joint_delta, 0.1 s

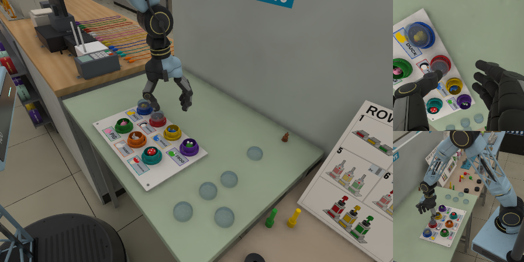R joints -19 31 -11 124 10 21 15, 610 84 87, 10 -2 -100, 96 -25 10, 73, tips 0 -49 177, 30 46 178, 0 47 178, -30 46 178. Torso joints 530. Base. Camera 381 -567 548, 35 67 -65, 90 -44 2

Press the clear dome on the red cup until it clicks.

R490487490507494497506501t500499500i500500500m500500500r500499500 B500500500
